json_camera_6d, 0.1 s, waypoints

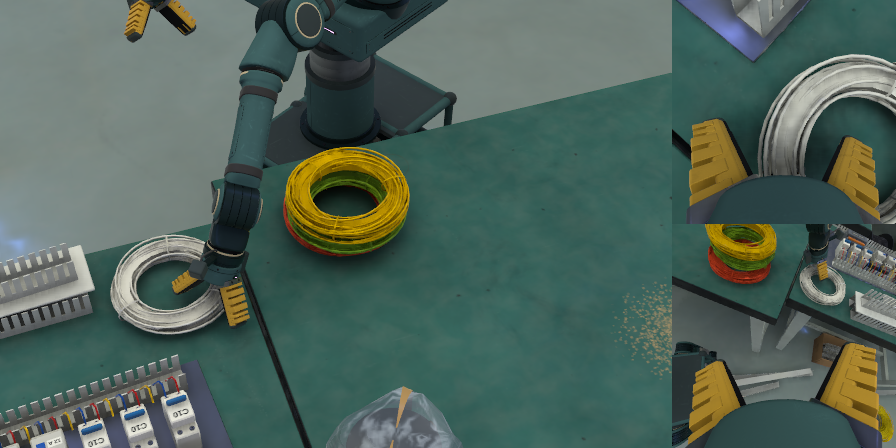R -325 -354 2032, 31 95 0, -69 22 -69, 87. L -218 145 1832, -29 89 35, -81 -43 41, 87. Camera 1443, -1 -69 -72
{"right": {"position": [-0.325, -0.354, 2.032], "rotation": [0.658, -0.212, -0.723, -0.688, 0.223, -0.691], "gripper": 0.087}, "left": {"position": [-0.218, 0.145, 1.832], "rotation": [-0.517, 0.165, -0.840, -0.805, -0.426, 0.412], "gripper": 0.087}}

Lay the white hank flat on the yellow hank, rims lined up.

{"right": {"position": [-0.325, -0.354, 2.032], "rotation": [0.658, -0.212, -0.723, -0.687, 0.223, -0.691], "gripper": 0.087}, "left": {"position": [-0.219, 0.145, 1.831], "rotation": [-0.517, 0.165, -0.840, -0.805, -0.426, 0.412], "gripper": 0.086}}
